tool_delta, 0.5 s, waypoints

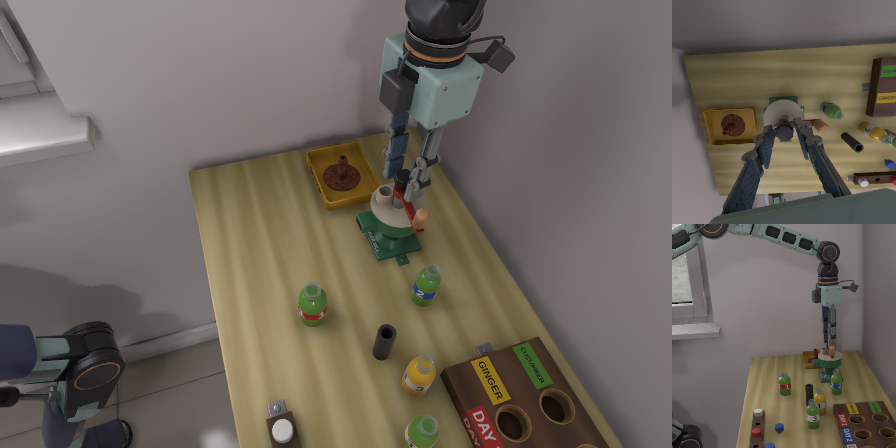R 110 429 413, 0 100 0, 51 0 -86, 36. Camera 571, 3 79 61, 100 -4 0

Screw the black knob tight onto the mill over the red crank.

R500500499500500459501
